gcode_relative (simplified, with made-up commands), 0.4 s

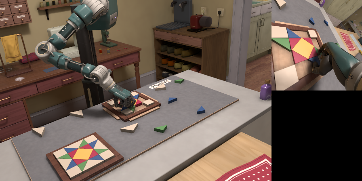R 257 -413 32, 0 1 -100, 100 6 0, 16, tips 17 24 107, 17 68 108, 7 44 70, -10 40 62, -22 40 56. Base. Camera 631 -1502 664, -25 87 -42, 97 23 -9

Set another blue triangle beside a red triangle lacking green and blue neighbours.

G91 G1 X0.3 Y-0.3 Z5.7 A0.0 B0.2 C-0.3 S18.8
M100 (index) -0.2 2.7 -0.9
M100 (middle) 0.0 0.0 3.7
M100 (ring) 0.1 0.0 2.1
M100 (little) -0.4 0.3 1.2
